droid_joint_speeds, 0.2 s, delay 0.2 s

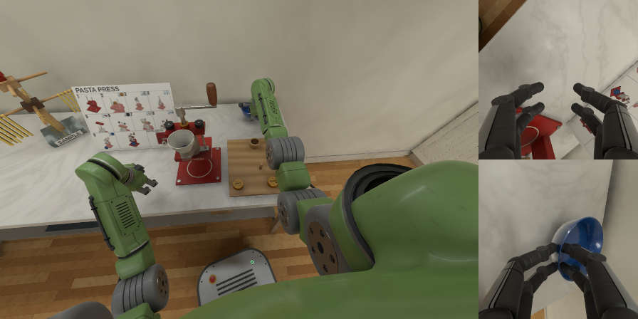R joints 12 34 49 19 25 -86 26, 760 -347 68, 48 -11 -87, 85 -19 49, 0, tips 18 -9 146, 18 7 146, -18 8 147, -18 -8 146. L joints 4 -26 71 85 134 129 -17, 522 225 79, 45 2 -89, 75 53 39, 45, tips 19 31 147, 18 -30 147, -18 -31 147, -18 30 147. Torso joints 599. Base. Camera 103 -26 637, 56 -20 -81, -34 -94 0

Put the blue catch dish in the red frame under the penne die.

[-0.10, -0.75, 0.74, 0.30, 0.09, -0.32, 0.22, 1.00, 0.000, 0.000, 0.000, 0.000, 0.000, 0.000, 0.000, 0.000, 0.000, 0.000, 0.005, -0.003, 0.00, -0.01, 0.00, 0.01, 0.00, 0.00, 0.00, 0.64, 0.000, 0.000, 0.000, 0.000, 0.000, 0.000, 0.000, 0.000, 0.000, 0.000, 0.000, 0.000, 0.000, 0.000, 0.000, 0.00]
